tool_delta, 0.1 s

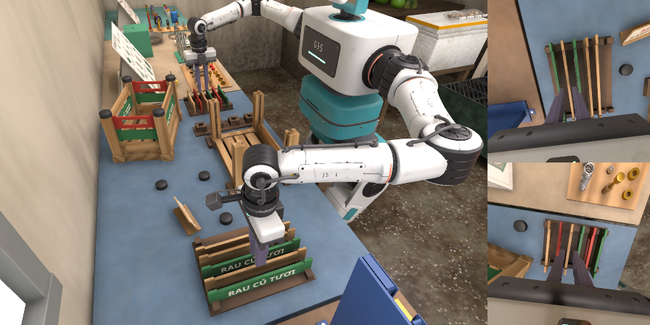R -185 578 1230, 0 100 0, 94 0 34, 20. L 28 575 373, 1 100 1, -34 0 94, 20. Base. Camera 667, 0 64 77, 100 1 0

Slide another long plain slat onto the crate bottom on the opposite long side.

R500500500500500500500 L501501502500501500500 B500500500
